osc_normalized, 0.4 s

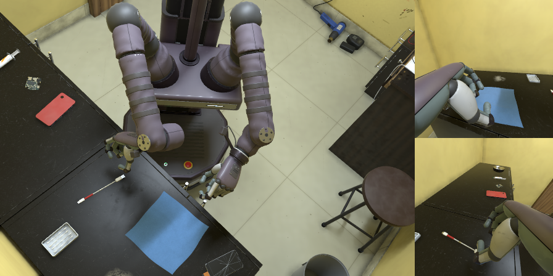R 545 -268 102, 35 -35 -87, -74 -67 -3, 18, tips 15 18 122, 15 66 122, 6 35 80, -9 32 70, -22 32 63. L 639 1 142, 19 -63 -75, -92 14 -36, 18, tips 15 -18 122, 15 -66 122, 7 -35 80, -9 -32 70, -22 -31 63. Camera 1081 -174 1282, -47 16 -87, 4 99 16

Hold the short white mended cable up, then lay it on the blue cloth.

[0.089, 0.006, -0.342, 0.014, 0.043, -0.085, 0.67, 0.000, 0.000, 0.000, 0.000, 0.000, 0.000, 0.000, 0.000, 0.000, 0.000, 0.000, 0.000, 0.000, 0.000, 0.000, 0.115, -0.092, -0.076, 0.116, -0.102, -0.162, 0.67, 0.000, 0.000, 0.000, 0.000, 0.000, 0.000, 0.000, 0.000, 0.000, 0.000, 0.000, 0.000, 0.000, 0.000, 0.000]
